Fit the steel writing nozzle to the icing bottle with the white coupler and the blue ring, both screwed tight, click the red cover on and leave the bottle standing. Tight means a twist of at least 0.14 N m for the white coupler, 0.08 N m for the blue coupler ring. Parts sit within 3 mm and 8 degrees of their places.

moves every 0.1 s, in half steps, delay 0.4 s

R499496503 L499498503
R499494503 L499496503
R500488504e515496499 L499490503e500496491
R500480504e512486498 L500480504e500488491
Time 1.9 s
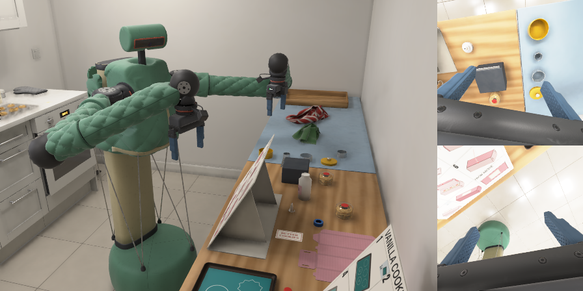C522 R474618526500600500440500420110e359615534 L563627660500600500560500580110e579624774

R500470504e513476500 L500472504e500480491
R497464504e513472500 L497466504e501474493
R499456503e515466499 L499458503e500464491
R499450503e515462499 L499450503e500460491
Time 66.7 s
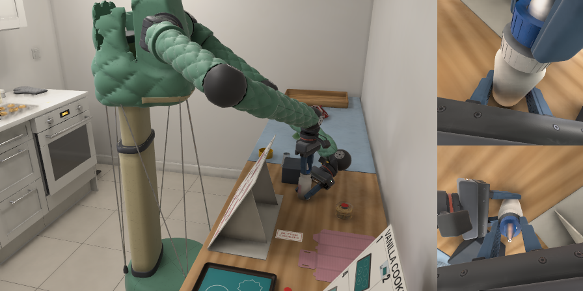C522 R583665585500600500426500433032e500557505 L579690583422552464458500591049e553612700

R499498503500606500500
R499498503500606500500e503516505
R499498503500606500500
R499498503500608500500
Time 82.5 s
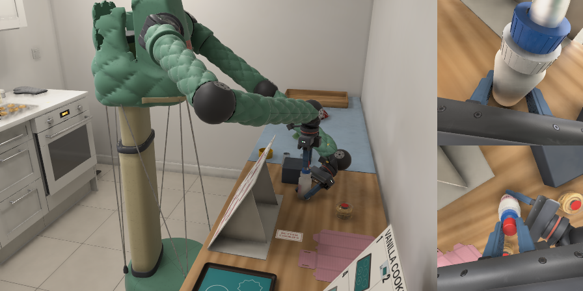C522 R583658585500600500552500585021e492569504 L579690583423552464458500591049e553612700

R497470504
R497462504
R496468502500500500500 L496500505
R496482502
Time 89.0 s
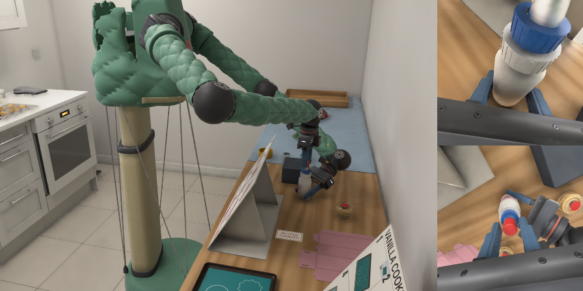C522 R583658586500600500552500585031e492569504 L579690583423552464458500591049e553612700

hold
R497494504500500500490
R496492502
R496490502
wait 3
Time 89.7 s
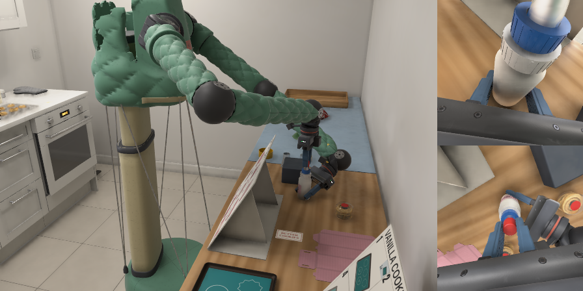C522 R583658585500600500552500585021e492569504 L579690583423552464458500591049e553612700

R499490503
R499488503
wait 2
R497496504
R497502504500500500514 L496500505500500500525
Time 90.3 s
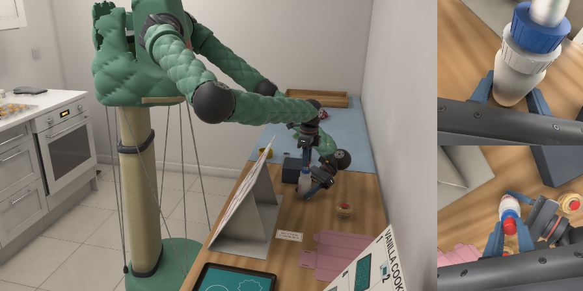C522 R583658585500600500552500585021e492569504 L579689583423552464458500591049e553612700

R496502502
hold
hold
R497494504 L497496504
R499484503 L507490508
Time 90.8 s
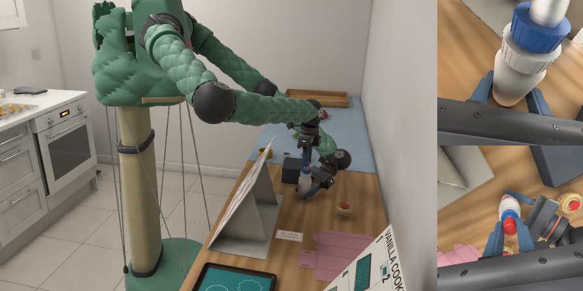C522 R583658585500600500552500585021e492569504 L579690583423552464458500591050e553612700

R497468499 L518482513
R489442492e493474490 L539470522
R478424480500500500539 L555458530
R464418463 L566448535
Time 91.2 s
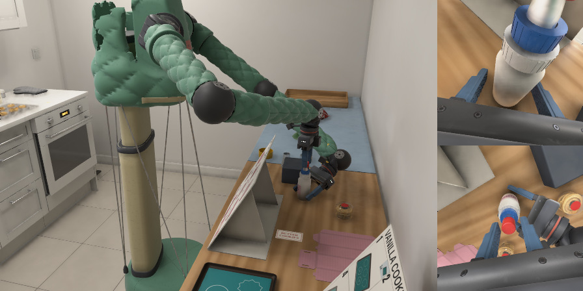C522 R583658585500600500552500585035e492569504 L579690583423552464458500591074e553612700

R452424449 L565444536
R454440448 L552446529
R462452455 L541452526
R473470471 L526468518
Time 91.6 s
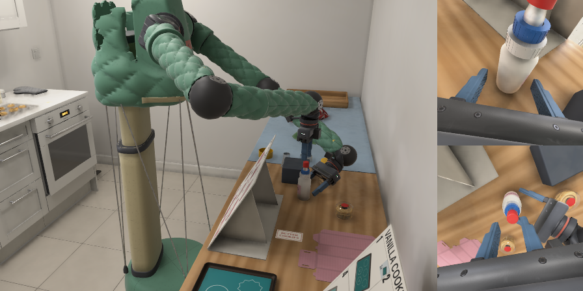C522 R581648583500600500552500585035e489563502 L587685587423552464458500591074e556608700

R483480484 L516478512
R490490494
L498492505
hold
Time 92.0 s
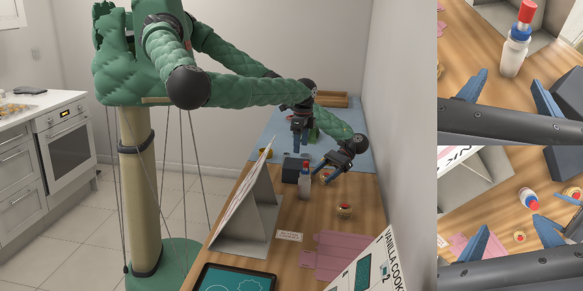C522 R572634571500600500552500585074e473555495 L600674593423552464458500591074e561601701

hold
hold
hold
hold
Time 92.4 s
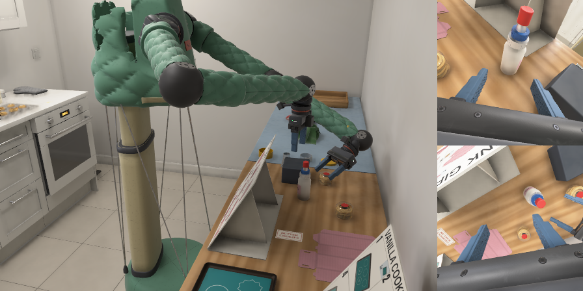C522 R570633570500600500552500585074e472554494 L602673593422552464458500591074e561600700

hold
hold
hold
hold
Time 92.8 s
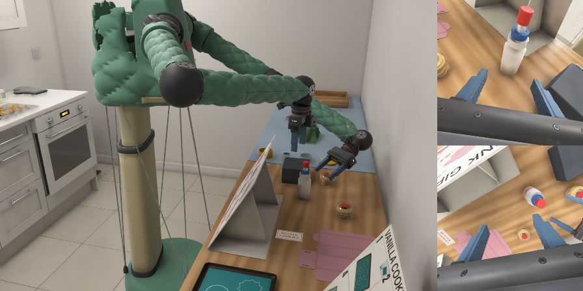C522 R570633570500600500552500585074e471554494 L602673593423552464458500591074e561600700

hold
hold
hold
hold
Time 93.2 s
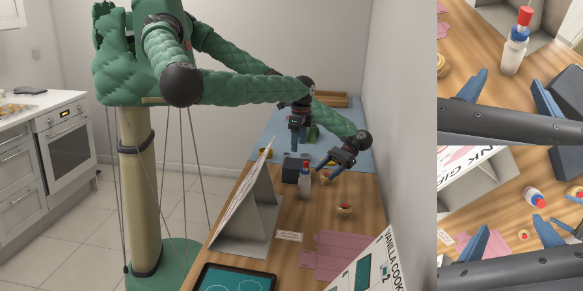C522 R570633570500600500552500585074e472554494 L602673593422552464458500591074e561600700

done
